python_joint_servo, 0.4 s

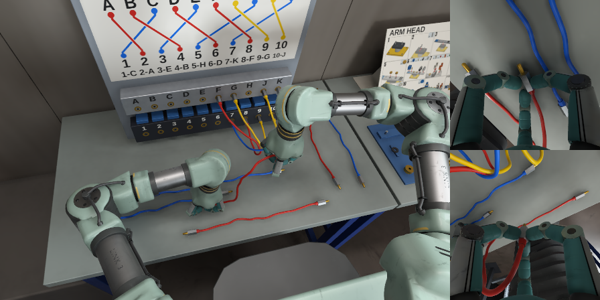R joints 101 28 -88 111 139 -114 -89, 437 -89 1029, 0 0 -100, -87 -49 0, 9, tips 0 -15 131, 10 5 131, -11 5 131. L joints 78 29 -90 113 118 -120 -55, 430 128 861, 0 14 -99, 100 0 0, 14, tips 0 17 132, 12 -7 132, -11 -7 131. Torso joints 354. Base. Camera 74 168 1698, 55 -16 -82, -23 -97 3
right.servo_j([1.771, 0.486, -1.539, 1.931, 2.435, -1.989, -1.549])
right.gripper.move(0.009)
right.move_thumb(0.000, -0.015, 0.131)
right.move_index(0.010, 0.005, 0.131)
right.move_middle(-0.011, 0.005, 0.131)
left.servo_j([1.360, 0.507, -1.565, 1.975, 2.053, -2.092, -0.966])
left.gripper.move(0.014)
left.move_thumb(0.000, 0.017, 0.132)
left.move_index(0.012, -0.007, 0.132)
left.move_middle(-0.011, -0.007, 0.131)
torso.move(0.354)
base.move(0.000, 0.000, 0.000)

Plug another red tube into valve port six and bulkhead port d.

right.gripper.move(0.000)
right.move_thumb(0.000, -0.008, 0.127)
right.move_index(0.002, -0.002, 0.124)
right.move_middle(-0.002, -0.001, 0.125)
left.servo_j([1.359, 0.514, -1.565, 1.977, 2.051, -2.092, -0.970])
left.move_thumb(0.000, 0.018, 0.132)
left.move_index(0.013, -0.007, 0.132)
left.move_middle(-0.012, -0.007, 0.131)
